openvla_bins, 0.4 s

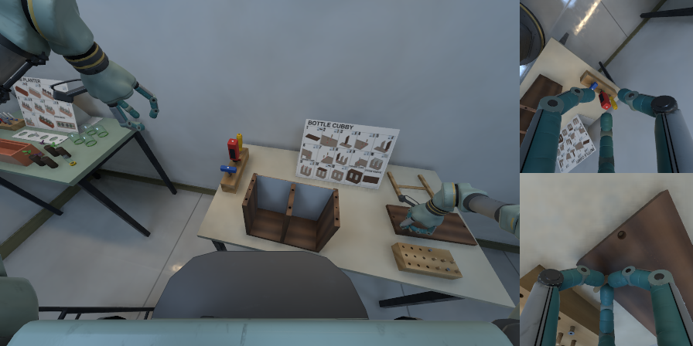R 619 226 725, 1 66 75, 98 -15 12, 6, tips 0 -12 132, 9 6 132, -9 6 132. L -322 -151 473, 0 39 92, -88 -44 19, 36, tips 0 26 147, 23 -13 147, -23 -13 147. Base. Head 0 49. Camera 729, 0 -66 -75

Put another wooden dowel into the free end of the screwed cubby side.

128 122 121 128 128 128 0 128 128 128 129 127 128 128 128 128 128 128 128 128 128 128 66 128 128 128 128 128 128 128 128 128 128 128 128 128 128
